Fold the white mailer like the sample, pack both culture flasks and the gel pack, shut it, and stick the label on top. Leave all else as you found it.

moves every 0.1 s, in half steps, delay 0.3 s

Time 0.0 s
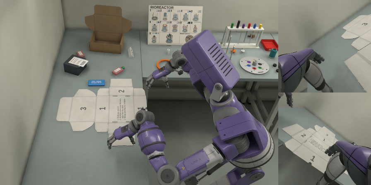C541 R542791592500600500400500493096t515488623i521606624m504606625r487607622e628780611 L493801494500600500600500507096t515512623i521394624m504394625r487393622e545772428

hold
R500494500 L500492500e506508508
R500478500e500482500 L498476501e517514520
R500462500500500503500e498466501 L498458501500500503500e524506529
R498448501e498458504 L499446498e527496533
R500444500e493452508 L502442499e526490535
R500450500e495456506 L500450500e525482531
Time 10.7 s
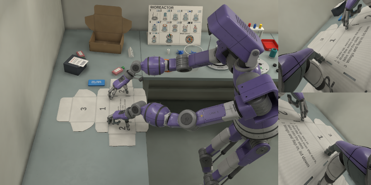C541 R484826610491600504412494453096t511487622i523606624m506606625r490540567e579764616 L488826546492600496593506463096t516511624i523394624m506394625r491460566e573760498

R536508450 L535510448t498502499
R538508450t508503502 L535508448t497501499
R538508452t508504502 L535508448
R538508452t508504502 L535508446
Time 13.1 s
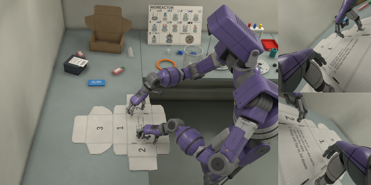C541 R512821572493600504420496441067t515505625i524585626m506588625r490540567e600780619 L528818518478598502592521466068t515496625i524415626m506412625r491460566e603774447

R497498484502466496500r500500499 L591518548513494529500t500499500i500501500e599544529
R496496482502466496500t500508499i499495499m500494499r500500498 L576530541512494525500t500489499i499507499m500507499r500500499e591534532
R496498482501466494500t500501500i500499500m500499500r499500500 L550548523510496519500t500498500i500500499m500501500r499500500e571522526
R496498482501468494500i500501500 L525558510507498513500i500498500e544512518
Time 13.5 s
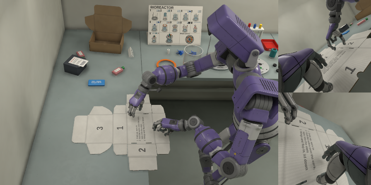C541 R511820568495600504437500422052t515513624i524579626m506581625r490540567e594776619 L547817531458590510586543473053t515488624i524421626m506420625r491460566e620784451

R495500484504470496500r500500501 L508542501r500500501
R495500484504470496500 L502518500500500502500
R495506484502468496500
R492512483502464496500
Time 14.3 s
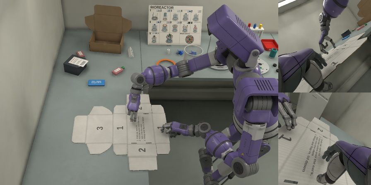C541 R509821561499600506482505402050t515514624i524579625m507579625r490540566e580768609 L556828536446583514580556478050t515486624i524420625m506421625r490460566e636789457

R500526500
R502534502
R502534504i500503501m500503501
Ri499505501m500505501
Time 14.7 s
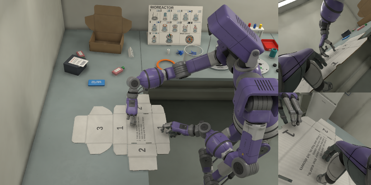C541 R507826559500600505495505400048t515514624i524577625m507577625r490540566e574764601 L556827536446583514580556478050t515486624i524420625m506421625r490460566e636789457

Ri499507502m500506502
Ri499508502m500507502
Ri499508502m500508502
Ri499509502m500508502
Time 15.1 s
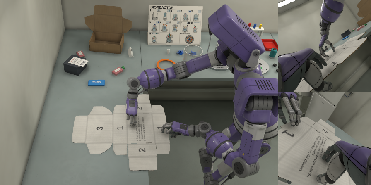C541 R507826558500600503495503400046t515514624i524575624m506575624r490540566e574764600 L557828536446583514580556478050t515486624i524420625m506421625r490460566e636789457

Ri499510502m500509502
Ri499511502 L492500501
Ri499511502m500509502
Ri499512502
Rm500508502 L496500498
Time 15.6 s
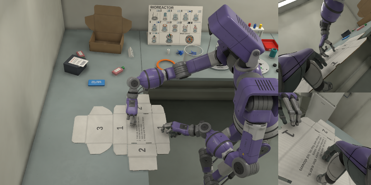C541 R507826558500600503495503400047t515514624i524576625m506578624r490540566e574764600 L557827536446583514580556478050t515486624i524420625m506421625r490460566e636789457

Ri499513501m500507502
Rm500506502 L486502497
Ri499514501 L468504497
Rm500505502 L460494498
Ri499515501 L468476497
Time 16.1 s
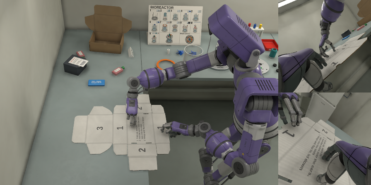C541 R507826559500600503495503400049t515514624i524576625m506581625r490540566e574764600 L556827536446583514580556478050t515486624i524420625m506421625r490460566e636789457

Ri499515500 L478458498
Ri499516500 L478446498
Rm501503502 L470440499t499495500e467490489
Ri499516500 L458438498t500493500e457488492
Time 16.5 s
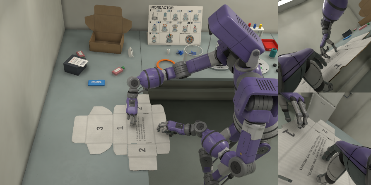C541 R507826559500600503495503400050t515514624i524577626m506581626r490540566e574764600 L550824535446583514580556478053t516489624i524420625m506421625r490460566e632789457

L445446497t500491500e451488496
Rm501502501 L437458496t500490500e450490501
Ri499515499 L431472496t501489500e450490505
Ri499516499m501501501 L427486497t501489500e453490508
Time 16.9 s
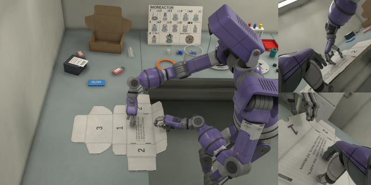C541 R507826558499600503495503400051t515514624i523579626m506582626r490540566e574764600 L544812535446583514580556478056t514492624i524420625m506421625r490460566e626787455

R504536502510500497500 L429504497t501489499e459492512
Ri500514500m501500502 L435518496e467496513
R506534503 L447524497
Ri500512500m500500502 L458524498
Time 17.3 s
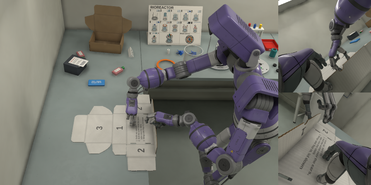C541 R507826558499600503495503400052t515514624i523581625m506582625r490540566e574764600 L531808534446583514580556478051t514487625i524420625m506421625r490460566e616785456

L470522499
Ri501511500 L478518498t500496500
L486512499
Ri501510500m501499501 Lt500497500
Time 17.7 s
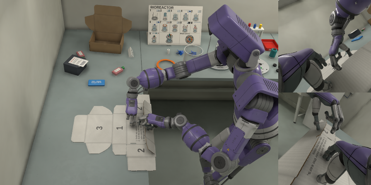C541 R507826558499600503495503400052t515514624i523582625m506581625r490540566e574764600 L522812534446583514580556478047t515483624i524420625m506421625r490460566e611785459

hold
Ri502509501 Lt501497500
hold
Ri502509501m500499502 Lt501498500
Ri502508500
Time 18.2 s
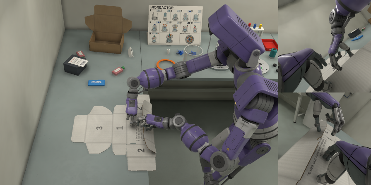C541 R507826558499600503495503400052t515514624i523581625m507580625r490540566e574764600 L521812534447583514581555478048t515484624i524420625m506421625r490460566e610785460

Rm500499501
Lt501498501
Ri502508501m499499501 Lt500499501
L492512499
Ri502507501
hold
Lt501500500
hold
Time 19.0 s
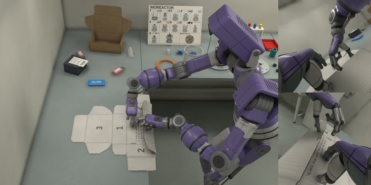C541 R507826558499600503495503400051t515514624i523581626m507580626r490540566e573764600 L521812534447583514580555478049t515484625i524420625m506421625r490460566e610785460

Ri502506500
hold
Lt501501500
Ri503506501
hold
Rm499500501
hold
hold
Ri503505500 Lt500501501
Rm499500500
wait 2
Ri502504501 Lt501502500
hold
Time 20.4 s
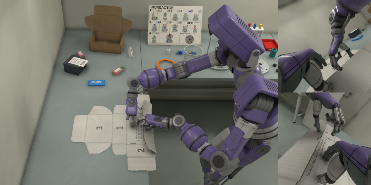C541 R507826558499600503495503400051t515514624i524580625m506579625r490540566e573764600 L521812534447583514580555478049t515485625i524420625m506421625r490460566e610785460

Rm500501501
Ri502503502
hold
Rm500501501 Lt500502500
hold
Ri502503501
hold
hold
Lt500502501
Ri502502500m501502500
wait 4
Ri501501501
hold
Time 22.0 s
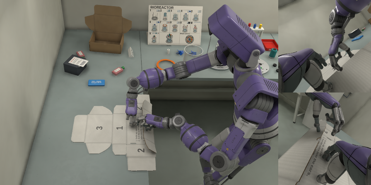C541 R506826558499600503494503400050t515514624i524580625m506579625r490540566e573764600 L521812534446583514580555478050t515485625i524420625m506421625r490460566e610785460

Rm500502501
L496510496
L510496497
Ri501501501 L528482499500502500500
Rm500503501 L548480500497508490500
Ri501500501 L562488496494514480500e498474454
L564510474492520475500
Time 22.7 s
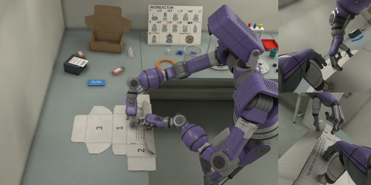C541 R506826558499600503495503400050t515514624i524580625m506579625r490540566e573764600 L523810534447583514580555478051t516487625i524420625m506421625r490460566e611785458

L557530446489524473500t500500499
Ri500500501 L533536427487522473500t500499499
L510532419487520473500
Rm500504501 L499528420488518475500t500499500
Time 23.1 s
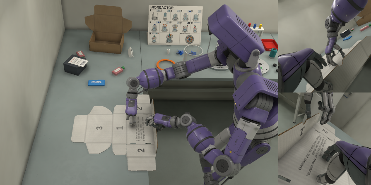C541 R506826558499600503495503400050t515514624i524580625m506579625r490540566e573764600 L537811528463591515584540465052t515487625i524420625m506421625r490460566e612777445

L501526428490514477500
L502516456495508486500
L499508484
Ri500500502
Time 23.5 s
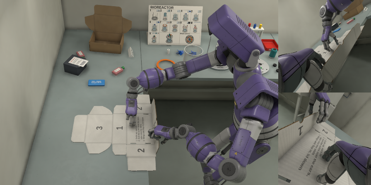C541 R507826558499600503495503400050t515514624i524580625m506579625r490540566e573764600 L540817513479597511584524452051t515486624i524420625m506421625r490460566e610766434

hold
hold
hold
Ri501500500 L498502502
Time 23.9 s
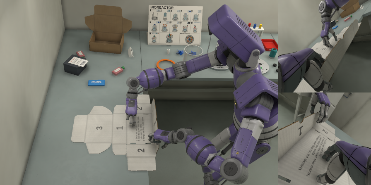C541 R507826558499600503495503400051t515514624i524579626m506580626r490540566e573764600 L540818509483598510584520449050t515486624i524420625m506421625r490460566e610762431

L500504502
Ri501501500m501500500
hold
Ri501501500m500499501
hold
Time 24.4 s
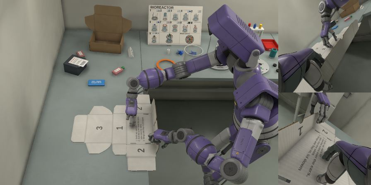C541 R507826558499600502495502400051t515514624i524579626m506582626r490540566e573764600 L540818509483598510584520450050t515486624i524420625m506421625r490460566e610762431

L495496513500496504500
Rm500498501 L493488535505490514500
L491480553510484521500e513548535
L489478555510482525500
Ri501502501m500498501 L489476555510482525500
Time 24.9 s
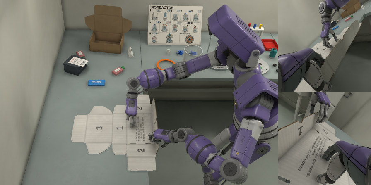C541 R507826557499600503495503400050t515514624i524578625m507581625r490540566e573764600 L540818511480598510585522451050t515486624i524420625m506421625r490460566e610763431

L491478557510482525500
Rm500497501 L489478555510484525500
Ri500503501 L489480555510484525500
L476486544508486519500
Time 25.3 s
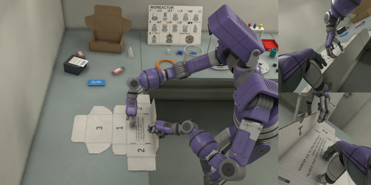C541 R507826557499600503495503400050t515514624i524578625m507581625r490540566e573764599 L538812523462591515584541465050t515486624i524420625m506421625r490460566e614774441

Rm499497501 L454494522e481514536
L440506504500500504500e465496513
Rm500496501 L442518497t500498500e469494511
Ri501504500 L452524498e477498512
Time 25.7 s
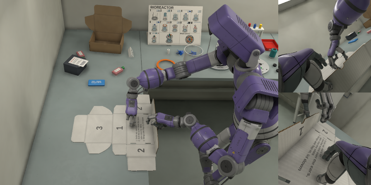C541 R507826557499600503495503400051t515514624i524578625m506581625r490540566e573764599 L533808533447583515580555477051t515487624i524420625m506421625r490460566e618785454

Rm500496500 L462526500
L472524499t499497500
Ri501505501 L482516500
Rm500495501 L486514499t499495500
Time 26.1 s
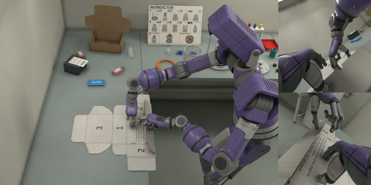C541 R507826557499600503495503400050t515514624i523578625m506580625r490540566e573764600 L523811533446583516579556476052t515487624i524420625m506421625r490460566e612784457

hold
Lt500494500
Ri502505501 Lt500493500
Rm500494501
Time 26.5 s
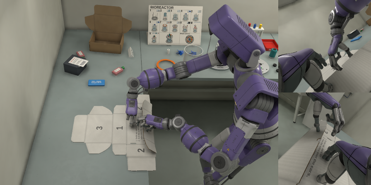C541 R507826557498600503495503400051t515514624i523579625m506581625r490540566e573764600 L521813533447583516580555476053t515489624i524420625m506421625r490460566e610784459

Rm500494500 Lt500492500
hold
Ri502506501 Lt500491500
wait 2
Rm500503500 Lt501490500
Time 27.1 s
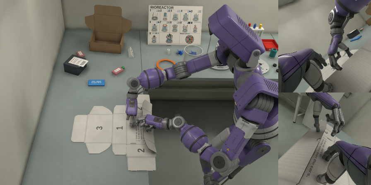C541 R507826558499600503495503400049t515514624i523580625m506576625r490540566e573764600 L521813533447584515580555476053t515488624i524420625m506421625r490460566e610784459

Rm500504500
Ri502503501m500504500 Lt501490500
Rm500503500 Lt501489500
hold
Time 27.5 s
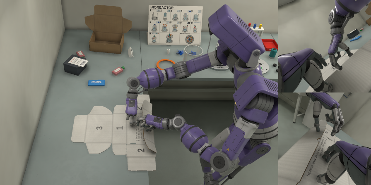C541 R507826558499600503495503400049t515514624i524580625m506576625r490540566e573764600 L521813533447584515580555476052t515488624i524420625m506421625r490460566e610784459

Rm500502500
Ri502502501 Lt501489499
hold
Lt501488499
hold
Lt501488499
Ri502502501
Rm500499500
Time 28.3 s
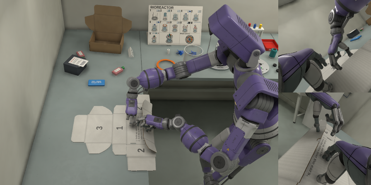C541 R507826558499600503495503400051t515514624i524580625m506580625r490540566e573764600 L521813533447584515580555476051t515487625i524420625m506421625r490460566e610784459

Lt501487498
Ri502501501
hold
hold
hold
Lt501487499
hold
Lt501486499
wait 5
Lt501486499
hold
Lt501485499
hold
Ri502501500
hold
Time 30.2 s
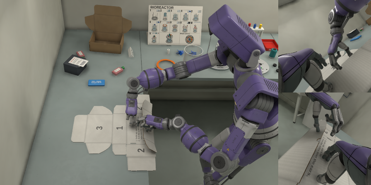C541 R507826558499600503494503400050t515514624i524580625m506579625r490540566e573764600 L521813533447584515580555476051t515486624i524420625m506421625r490460566e610784459

hold
Lt502486499
Rm500501501
Ri502501502 L496498500
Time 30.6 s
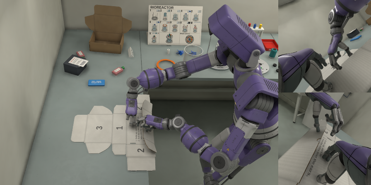C541 R507826558499600503494503400050t515514624i524580625m506579625r490540566e573764599 L521813533447584515580555476050t515486624i524420625m506421625r490460566e610784459

L512482501
L534474501500504496500
Ri502501501 L556478499497510484500t500497499
L565498484492518477500t499502500e497466442
L562524458490522475500t498506500e501452424
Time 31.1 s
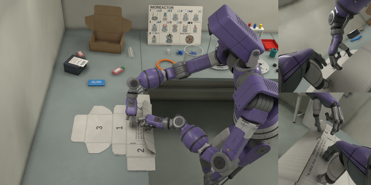C541 R506826558499600503495503400050t515514624i524579625m506579625r490540566e573764600 L522811533447583515580555476040t517476624i524420625m506421625r490460566e610784458

L544534436487524473500t498509501
L519532422487522473500t499510501
L502528417488520475500
Rm501502501 L501528420488516477500t500504500
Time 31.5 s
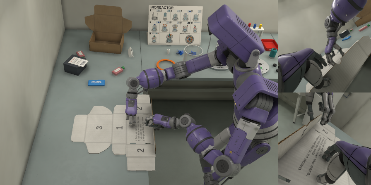C541 R506826558499600503495503400050t515514624i524579626m506579625r490540566e573764600 L535811529461591516584542465040t516475624i524420625m506421625r490460566e611778447

Ri501501501 L502522440490510483500
L501512470495506490500
hold
hold
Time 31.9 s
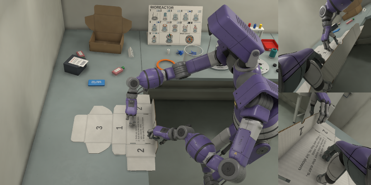C541 R506826558499600503495503400050t515514624i524579626m506579625r490540566e573764600 L539817512479597512583524450049t515485624i524420625m506421625r490460566e610764432

Rm500502500
L486502499500506498500
L467508495498518496500
L457508496498528496500
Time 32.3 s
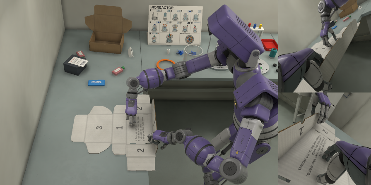C541 R506826558499600503495503400050t515514624i524579626m507579625r490540566e573764600 L539819508484598510583519447050t515485624i524420625m506421625r490460566e609761430

Ri501501500 L458502500500534498500
L460496506500534500500e441448510
L461496512500534500500
Ri501501501 L462496520500534500500
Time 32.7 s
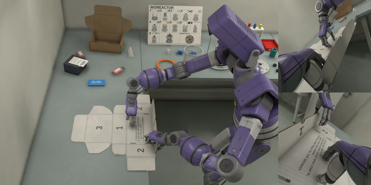C541 R506826558499600503495503400050t515514624i524579626m507580625r490540566e573764600 L533820508487599511574517435050t515486624i524420625m506421625r490460566e601754431

L460498526500534500500
L463496536500536500500t498499500
L472494547500536500500
Rm500500501 L483492556502528500500t498498500
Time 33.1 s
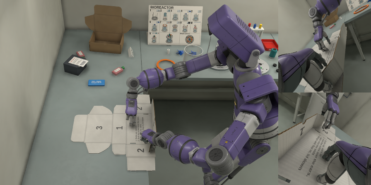C541 R506826558499600503495503400050t515514624i524579625m507580625r490540566e573764600 L527819510490599514558517421051t516487624i524420625m506421625r490460566e591746434

L492492561e469502539
L502494562t499497500
L514496561
L525502552t500497500
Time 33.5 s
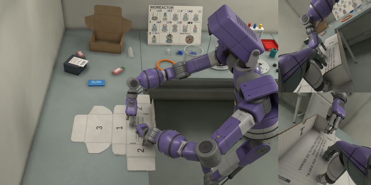C541 R506826558499600503495503400050t515514624i524579625m506580625r490540566e573764600 L521817519493598516537518409052t515488625i524420625m506421625r490460566e582748444

Ri501502502m499500502 L530504541
L529506531t501497500
L522506522
L515506515
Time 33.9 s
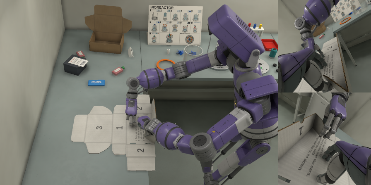C541 R506826558499600503495503400050t515514624i524579625m506580625r490540566e573764600 L524816532493598516536518409051t514486625i524420625m506421625r490460566e578746449

Rm500501500 Lt502498500
Ri502503500
hold
Lt502500499
